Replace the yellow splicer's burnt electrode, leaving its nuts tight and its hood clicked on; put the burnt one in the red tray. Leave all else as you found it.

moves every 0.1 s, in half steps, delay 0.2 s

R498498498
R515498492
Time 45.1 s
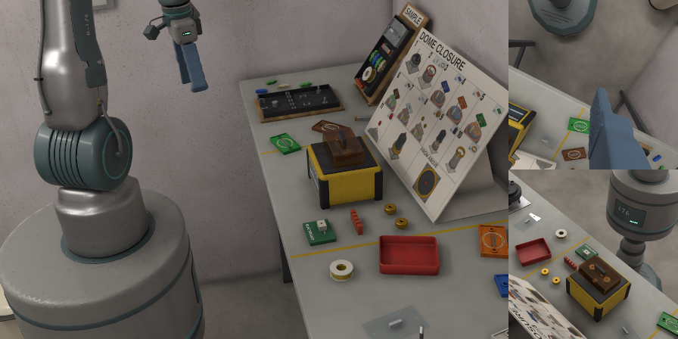C533 R449641570500600501465500594090e425525493

R538498484502502500494
R571498474502506500500
R599498465504508500493
R618498459504508500500
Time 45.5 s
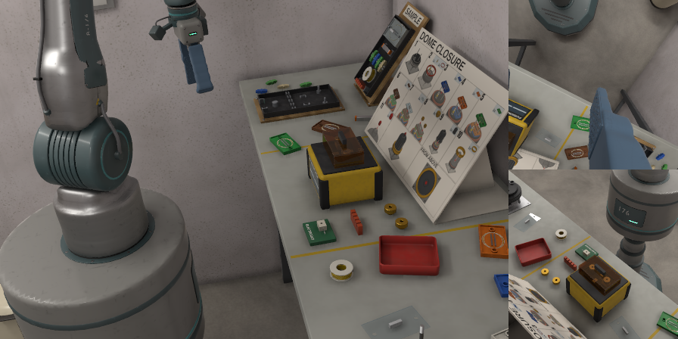C533 R454641568500600501466499594084e426525493

R622498456504510500493
R622500456504510500500
R624502458504512500493
R624506458504512500500
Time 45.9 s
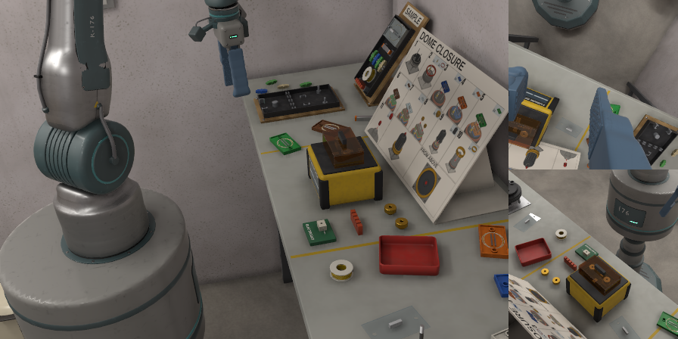C533 R478641560499600504472496596070e433526492

R624508458502512498493
R624514456502510498500
R624520458504510498496
R615530461504510498500
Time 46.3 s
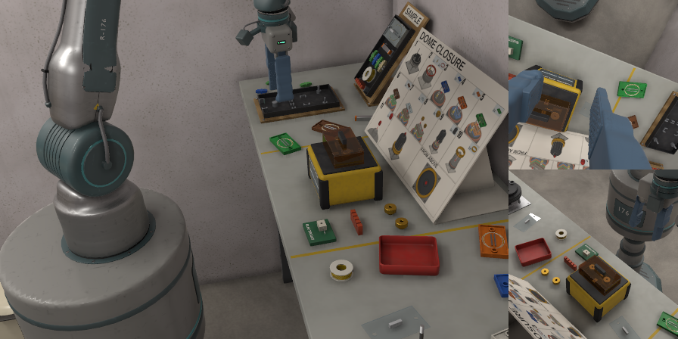C533 R503643552498600507480493598056e443528493

R603540464502508498500
R574544472502506498500
R542542485
R513528495500502498500
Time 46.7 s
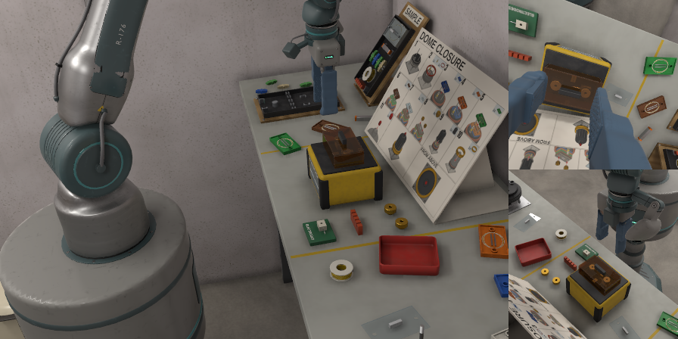C533 R525650545498600509485491599052e458534495

hold
R498500500
hold
hold
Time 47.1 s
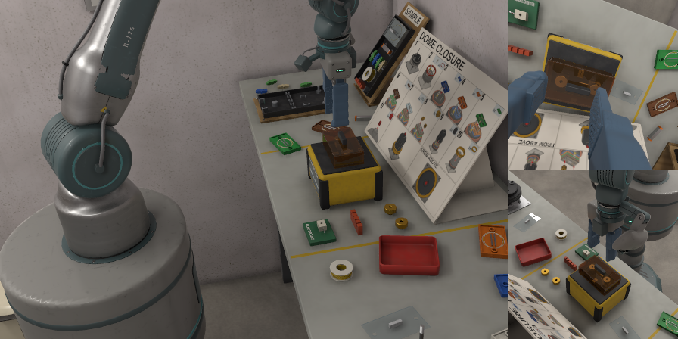C533 R529655544498600509487490599052e463537496

hold
hold
R496496498
R496494496
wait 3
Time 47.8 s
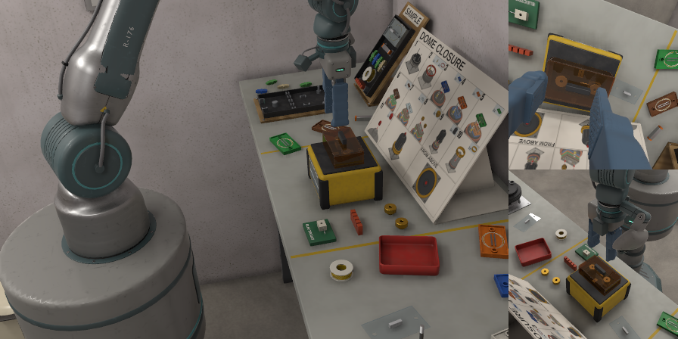C533 R529655544498600509487491599052e463537496

R509508507
R518522516
R520546516
R513562510502500498495
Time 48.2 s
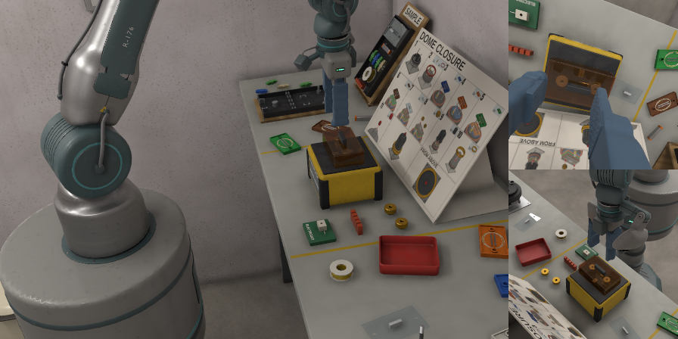C533 R529655544499600509487490599052e463537496

R504558502502500498500
R498544498
R498526496
R499516494
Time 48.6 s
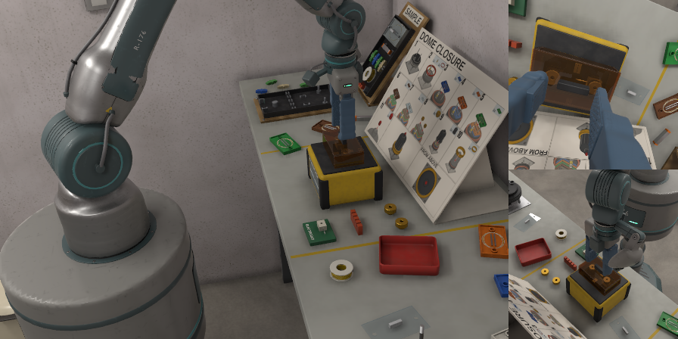C533 R533667547499600510487490599047e471544501

R501506494
hold
hold
R498498498500500500460
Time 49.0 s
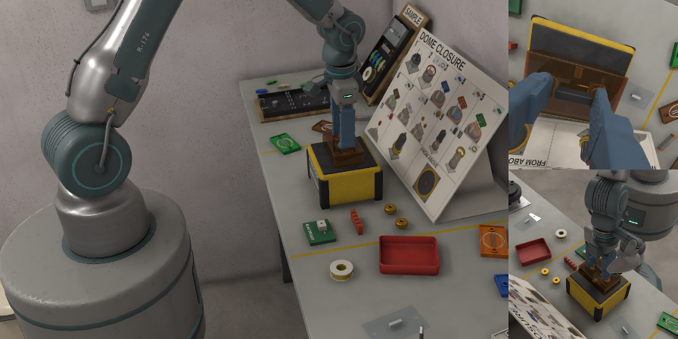C533 R533670546499599510487490599046e472544501

R498498498500500500460
R498498500500500500460
R498498500500500500490
R498494502500500500490
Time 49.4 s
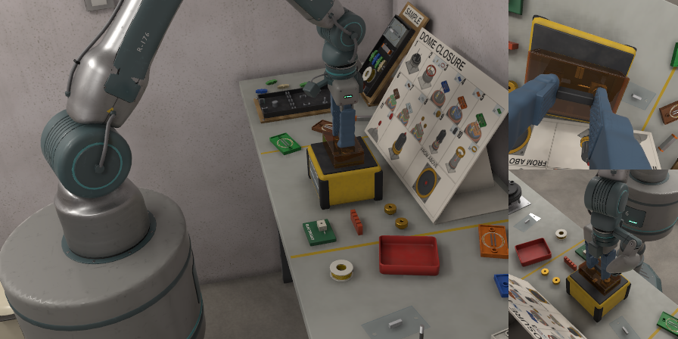C533 R533670546499600510487490599039e472544501

R498488502500500500490
R498478502
R498468502
R496468500
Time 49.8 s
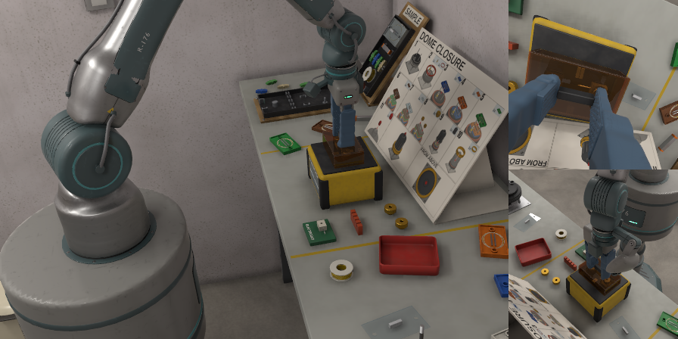C533 R533670546499599510487490599039e472544501

R498486498
R500494498
hold
hold
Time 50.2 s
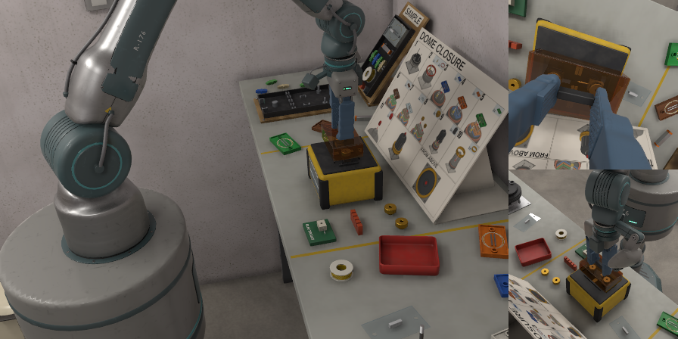C533 R533666546499600510487490599038e470543500

R492472499
R479452504
R442454513
R403478523
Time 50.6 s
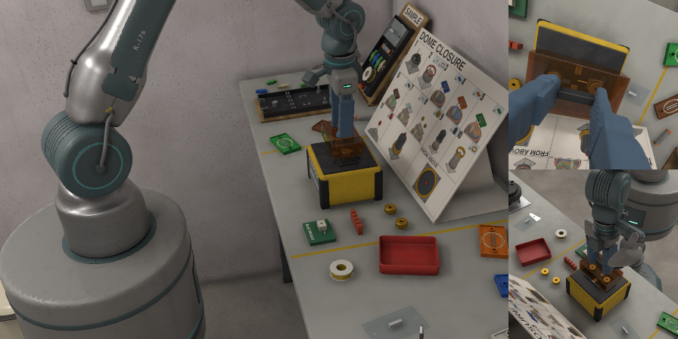C533 R531662546499599510487490599038e467540499

R380498530
R380514530
R403550523
R434588514500500502500
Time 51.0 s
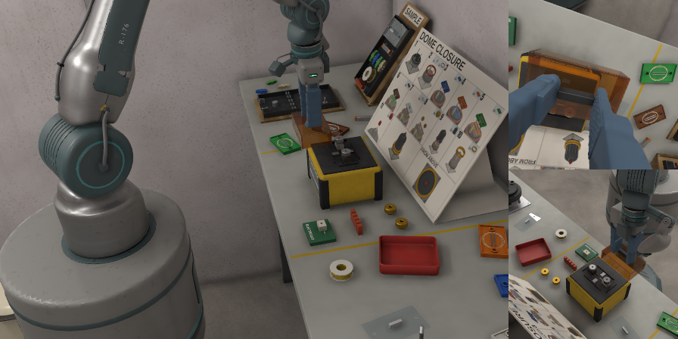C533 R510660552500600510487490599038e455534499

R469614506
R490618501
R496600496
R498574496
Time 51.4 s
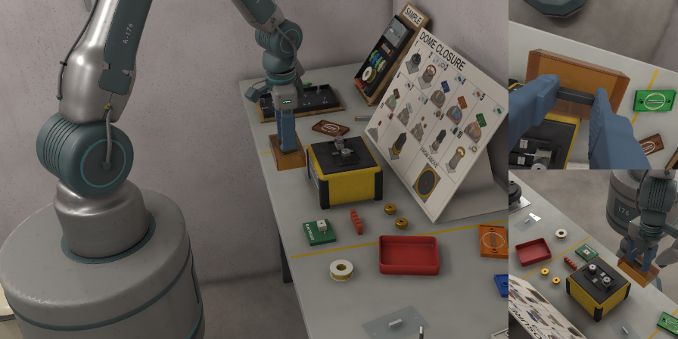C533 R502678555499600509487491599038e458538506

R498544496
R498526496
R498510498
hold
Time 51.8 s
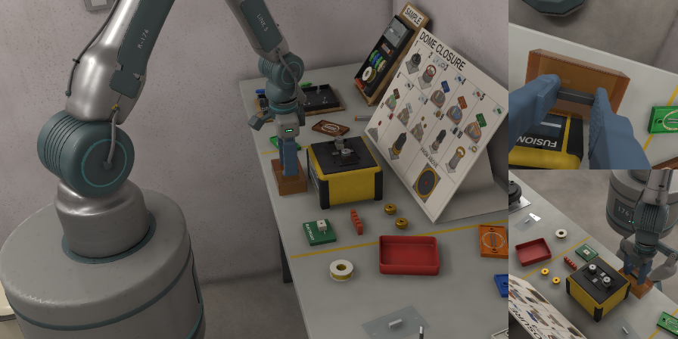C533 R502692554499600510487490599038e466547513

R500498498
hold
hold
R498498498500500500510
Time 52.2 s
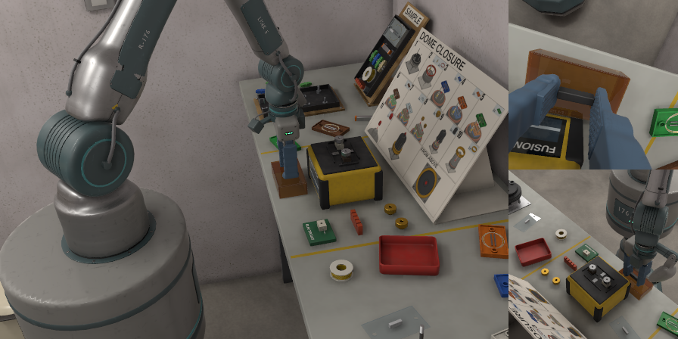C533 R502694554499600510487490599038e467548514

R498498498500500500505
hold
hold
hold
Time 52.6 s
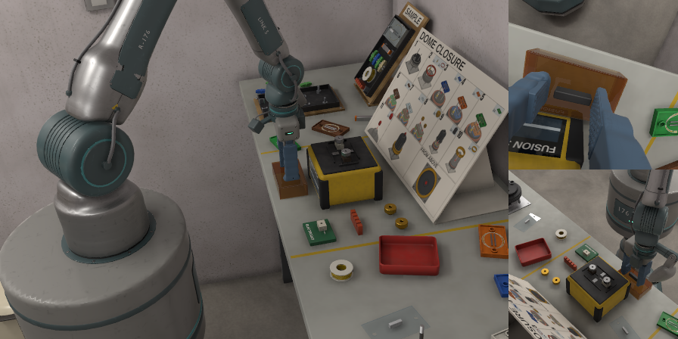C533 R502694554499600510487490599046e467548514

hold
R498494498
R498488500
R500472502500504500500
R500452500500512500500
R509430495502538500500
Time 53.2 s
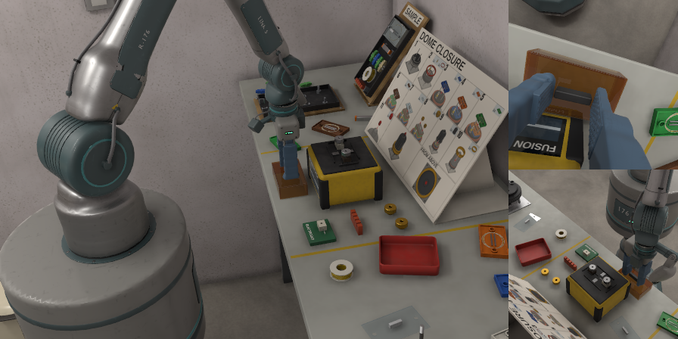C533 R501693554499600510487490599044e466547514

R520412484504574498500
R537412474504602498494
R550426466504612496500
R561448461504614496500
